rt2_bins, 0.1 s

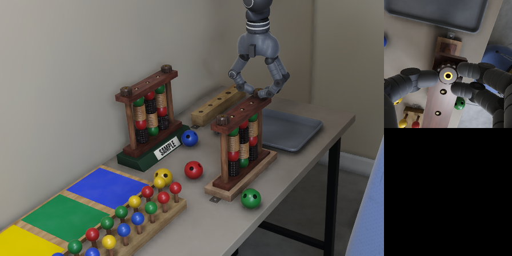R 610 -164 208, 1 0 -100, -96 -29 -1, 20, tips 0 -24 159, 15 22 160, -15 15 159. Base. Camera -247 945 840, 63 -62 -46, -73 -68 -7

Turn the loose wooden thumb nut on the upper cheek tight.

0 128 128 128 128 127 91 245 128 128 128 128 128 128 128 128 128 128 128 128
